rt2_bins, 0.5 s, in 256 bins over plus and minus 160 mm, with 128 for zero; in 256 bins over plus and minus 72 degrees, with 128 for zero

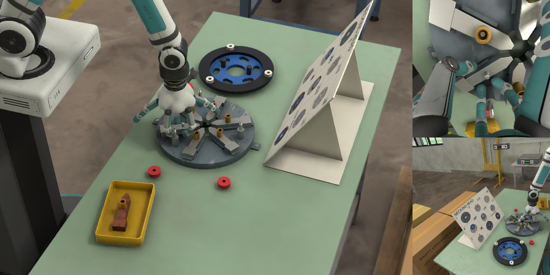R 425 106 842, 0 0 -100, 45 -89 0, 37, tips 0 -26 147, 112 -36 130, 16 23 145, -15 21 144, -112 -36 130. Base. Camera 963 -1196 2108, -24 69 -68, 95 31 -2

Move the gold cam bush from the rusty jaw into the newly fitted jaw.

0 128 127 167 128 128 128 191 128 127 128 104 136 135 128 128 129 127 129 130 152 136 135 128 128 128
